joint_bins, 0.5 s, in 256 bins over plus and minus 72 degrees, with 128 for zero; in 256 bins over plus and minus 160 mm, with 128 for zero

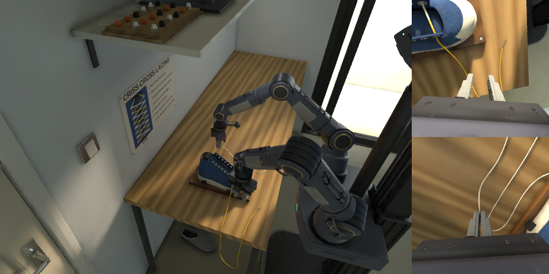R joints -13 56 -25 73 -1 51 155, 595 -228 74, 4 -3 -100, -39 92 -4, 3. L joints -9 37 11 110 -37 46 -66, 418 97 109, 0 0 -100, -92 40 0, 30. Torso joints 534. Base. Camera 363 818 1047, 21 -73 -65, -96 -28 0

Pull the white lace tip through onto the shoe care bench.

111 111 126 161 113 108 115 8 147 127 136 119 142 120 112 97 128 128 128 128
